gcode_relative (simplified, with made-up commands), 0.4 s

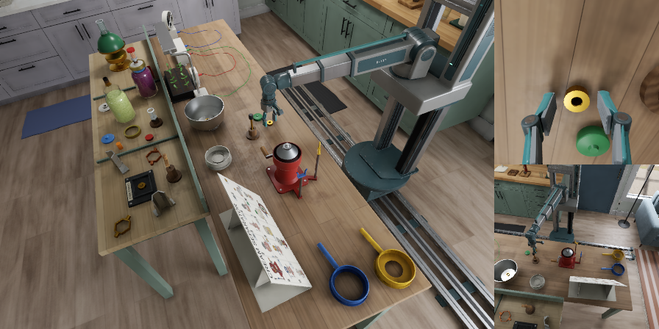R 728 -143 22, 0 0 -100, 97 25 0, 52. Camera 1167 917 1071, -16 -62 -77, -93 36 -9

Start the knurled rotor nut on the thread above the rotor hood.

G91 G1 X0.0 Y0.0 Z-1.3 A0.0 B0.0 C0.0 S11.8
